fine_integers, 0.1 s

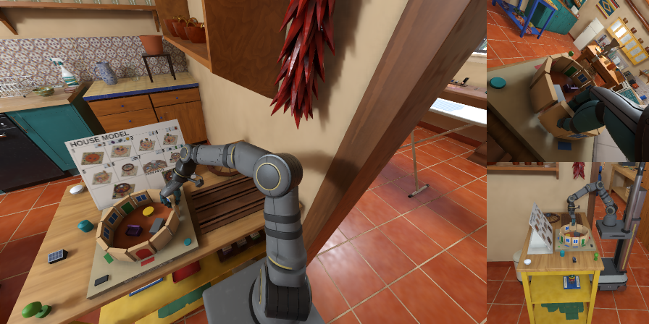R 456 200 92, 0 2 -100, -6 100 2, 7, tips 13 33 105, 18 53 106, 3 52 106. Base. Camera 16 122 614, 68 -33 -65, -43 -90 0
45592,19979,9227,-978,31359,327,705,1256,3264,10499,1798,5280,10602,306,5178,10614,0,0,0

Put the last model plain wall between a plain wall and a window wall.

45448,20438,9086,-1160,31245,336,0,1212,4586,10049,1759,4712,10462,308,4492,10272,10,-1,0
